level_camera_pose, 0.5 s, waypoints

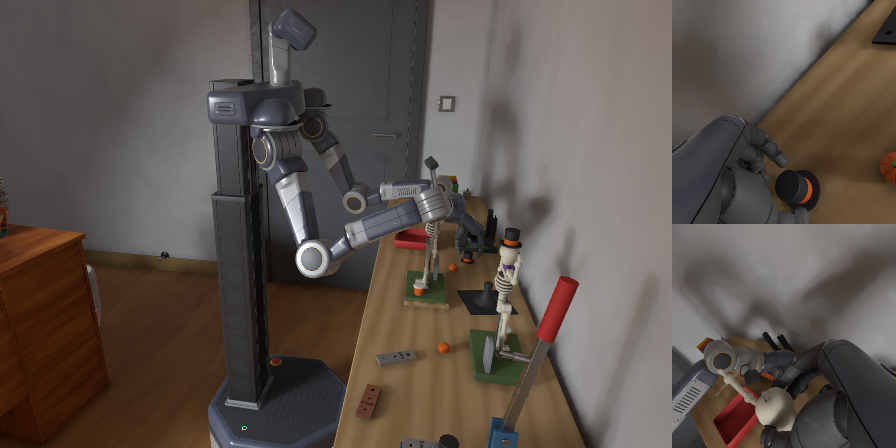R 277 384 1184, -23 41 88, 97 0 26, 34, tips 15 21 125, 24 70 126, 6 69 126, -10 40 66, -21 39 59. L 448 616 1398, 0 100 0, -92 0 39, 28, tips 15 -17 124, 15 -77 126, 6 -43 74, -10 -40 66, -21 -39 60. Base. Camera 648, 0 35 94, 100 -1 0
R569596546477541588597500526034t500500500i500500500m500500500r500500500l500500500 L612654600500600500408500539028t500500500i500500500m500500500r500500500l500500500 B500500500

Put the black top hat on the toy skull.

R569596546477542588597500526015t504537486i498480493m499483492r500500497l501500497 L612655600500600500408500539028
